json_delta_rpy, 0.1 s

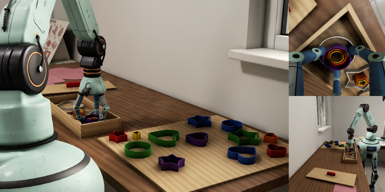R 267 -332 882, 0 1 -100, 94 35 0, 57, tips 0 -36 146, 31 18 146, -32 19 146. Base. Camera -955 249 1325, 81 -53 -26, -54 -84 0

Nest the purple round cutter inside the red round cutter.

{"arm": {"position": {"x": 0.0, "y": -0.1, "z": -0.3}, "grip": 0.42, "thumb": {"thumb_x": 0.0, "thumb_y": -2.1, "thumb_z": 0.0}, "index": {"index_x": 2.7, "index_y": 1.6, "index_z": 0.1}, "middle": {"middle_x": -2.5, "middle_y": 1.2, "middle_z": 0.1}}}
